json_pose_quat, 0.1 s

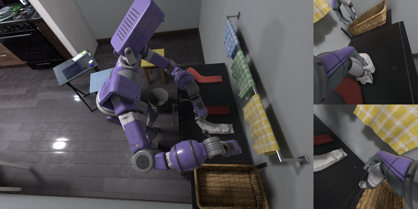R 568 -391 934, 1 0 -100, 97 24 1, 42, tips 15 18 124, 21 75 125, 4 75 125, -13 76 121. L 466 -155 836, 0 0 -100, -56 83 0, 0, tips 15 -40 125, 22 -53 126, 2 -48 125, -13 -47 121. Base. Camera 338 -596 1750, -14 52 -84, 99 3 -15
{"right": {"position": [0.568, -0.391, 0.934], "rotation": [0.004, 0.616, 0.788, 0.002], "gripper": 0.042, "thumb": [0.015, 0.018, 0.124], "index": [0.021, 0.075, 0.125], "middle": [0.004, 0.075, 0.125], "ring": [-0.013, 0.076, 0.121]}, "left": {"position": [0.466, -0.155, 0.836], "rotation": [0.000, 0.293, -0.956, 0.001], "gripper": 0.000, "thumb": [0.015, -0.040, 0.125], "index": [0.022, -0.053, 0.126], "middle": [0.002, -0.048, 0.125], "ring": [-0.013, -0.047, 0.121]}, "base": [0.000, 0.000, 0.000]}

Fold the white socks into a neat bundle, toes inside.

{"left": {"position": [0.477, -0.165, 0.849], "rotation": [0.000, 0.324, -0.946, 0.001], "thumb": [0.021, -0.084, 0.100], "index": [0.018, -0.025, 0.112], "middle": [0.005, -0.037, 0.118]}}
